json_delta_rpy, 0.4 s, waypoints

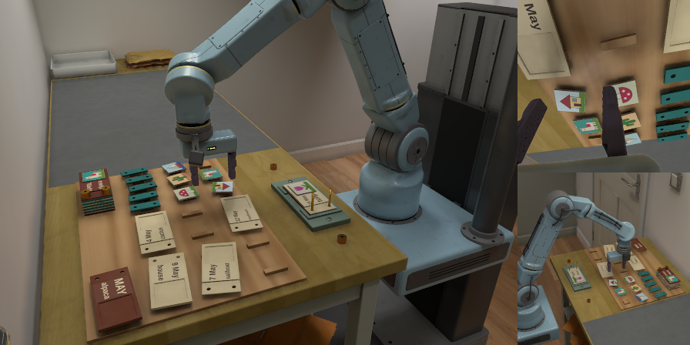R 536 -1 849, 1 0 -100, 100 -2 1, 64. Camera 714 749 1247, -34 -83 -45, -92 38 -1

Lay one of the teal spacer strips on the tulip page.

{"arm": {"position": {"x": 135.4, "y": -28.6, "z": -20.8}, "rotation": {"roll": -0.2, "pitch": -0.1, "yaw": -0.6}}}
